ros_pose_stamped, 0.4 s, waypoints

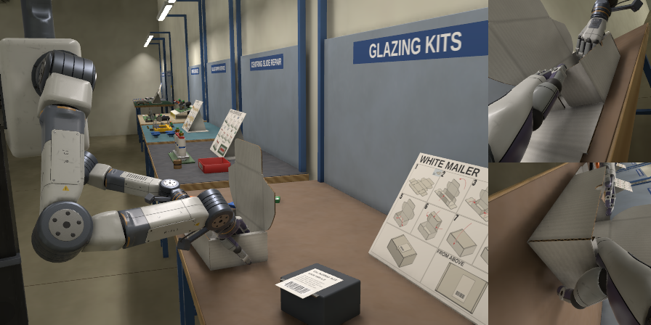R 443 -300 23, 57 -12 -81, 22 98 1, 26, tips 15 26 125, 21 67 125, 4 67 125, -12 68 122, -27 70 109. L 449 -32 6, 6 -59 -81, -32 75 -58, 27, tips 49 -106 74, 27 -142 99, 4 -153 102, -17 -144 98, -40 -123 86. Base. Camera -102 -1285 480, 48 86 -18, 87 -49 -3
right_pose: {position: {x: 0.4433, y: -0.2996, z: 0.0227}, orientation: {x: 0.106, y: 0.947, z: -0.028, w: 0.303}}
right_gripper: {position: 0.0261}
right_thumb: {thumb_x: 0.0152, thumb_y: 0.0261, thumb_z: 0.1245}
right_index: {index_x: 0.0210, index_y: 0.0671, index_z: 0.1251}
right_middle: {middle_x: 0.0043, middle_y: 0.0673, middle_z: 0.1250}
right_ring: {ring_x: -0.0122, ring_y: 0.0676, ring_z: 0.1218}
right_little: {little_x: -0.0271, little_y: 0.0697, little_z: 0.1091}
left_pose: {position: {x: 0.4488, y: -0.0319, z: 0.0059}, orientation: {x: 0.161, y: -0.936, z: 0.311, w: 0.023}}
left_gripper: {position: 0.0267}
left_thumb: {thumb_x: 0.0486, thumb_y: -0.1059, thumb_z: 0.0740}
left_index: {index_x: 0.0265, index_y: -0.1422, index_z: 0.0989}
left_middle: {middle_x: 0.0045, middle_y: -0.1529, middle_z: 0.1016}
left_ring: {ring_x: -0.0174, ring_y: -0.1435, ring_z: 0.0981}
left_little: {little_x: -0.0398, little_y: -0.1226, little_z: 0.0856}
base: {forward: 0.0000, left: 0.0000, turn_left: 0.000}

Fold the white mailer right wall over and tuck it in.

right_pose: {position: {x: 0.4515, y: -0.3012, z: 0.0231}, orientation: {x: 0.106, y: 0.945, z: -0.011, w: 0.310}}
right_gripper: {position: 0.0248}
right_thumb: {thumb_x: 0.0152, thumb_y: 0.0256, thumb_z: 0.1246}
right_index: {index_x: 0.0208, index_y: 0.0658, index_z: 0.1248}
right_middle: {middle_x: 0.0043, middle_y: 0.0662, middle_z: 0.1247}
right_ring: {ring_x: -0.0122, ring_y: 0.0675, ring_z: 0.1217}
right_little: {little_x: -0.0272, little_y: 0.0699, little_z: 0.1091}
left_pose: {position: {x: 0.4481, y: -0.0321, z: -0.0051}, orientation: {x: 0.165, y: -0.940, z: 0.298, w: 0.033}}
left_gripper: {position: 0.0281}
left_thumb: {thumb_x: 0.0511, thumb_y: -0.1033, thumb_z: 0.0769}
left_index: {index_x: 0.0271, index_y: -0.1435, index_z: 0.0967}
left_middle: {middle_x: 0.0044, middle_y: -0.1529, middle_z: 0.1015}
left_ring: {ring_x: -0.0195, ring_y: -0.1328, ring_z: 0.1078}
left_little: {little_x: -0.0402, little_y: -0.1218, little_z: 0.0862}
